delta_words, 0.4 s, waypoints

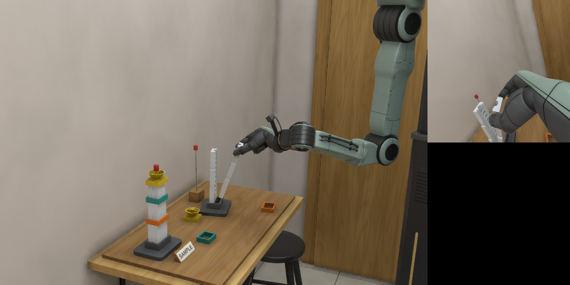R 91 455 1577, -83 51 22, 18 -12 98, 20, tips 20 29 149, 21 82 150, 9 54 76, -14 52 68. Camera 702, 0 27 96, 100 -1 0

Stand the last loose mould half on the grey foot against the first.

R right 1 down 5 tipaway 0 close 16t503529491i504471490m500500500r500500500
